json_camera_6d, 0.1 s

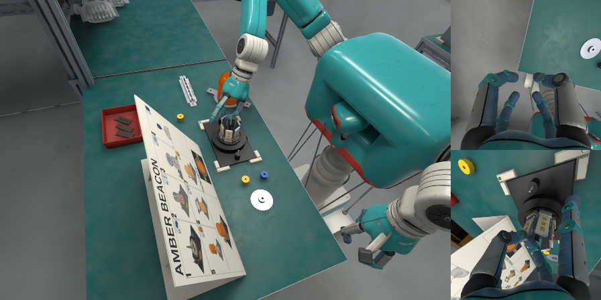R 2 -112 756, -33 78 53, 76 55 -33, 0, tips 0 -6 122, 81 0 120, 0 7 123, -75 0 122. L 274 185 468, -6 59 80, -98 -18 6, 36, tips 0 25 123, 25 0 123, 0 -25 123, -25 0 123. Camera 1398, 7 -59 -81
{"right": {"position": [0.002, -0.112, 0.756], "rotation": [0.552, -0.297, 0.779, 0.764, 0.555, -0.330], "gripper": 0.000, "thumb": [0.000, -0.006, 0.122], "index": [0.081, 0.000, 0.120], "middle": [0.000, 0.007, 0.123], "ring": [-0.075, 0.000, 0.122]}, "left": {"position": [0.274, 0.185, 0.468], "rotation": [-0.179, 0.787, -0.591, -0.982, -0.182, 0.055], "gripper": 0.036, "thumb": [0.000, 0.025, 0.123], "index": [0.025, 0.000, 0.123], "middle": [0.000, -0.025, 0.123], "ring": [-0.025, 0.000, 0.123]}}

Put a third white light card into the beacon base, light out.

{"right": {"position": [0.001, -0.111, 0.757], "rotation": [0.552, -0.297, 0.779, 0.764, 0.555, -0.330], "gripper": 0.000, "thumb": [0.000, 0.004, 0.116], "index": [0.084, 0.000, 0.117], "middle": [0.000, -0.009, 0.113], "ring": [-0.075, 0.000, 0.122]}, "left": {"position": [0.274, 0.185, 0.468], "rotation": [-0.179, 0.787, -0.591, -0.982, -0.182, 0.055], "gripper": 0.036, "thumb": [0.000, 0.025, 0.123], "index": [0.025, 0.000, 0.123], "middle": [0.000, -0.025, 0.123], "ring": [-0.025, 0.000, 0.123]}}
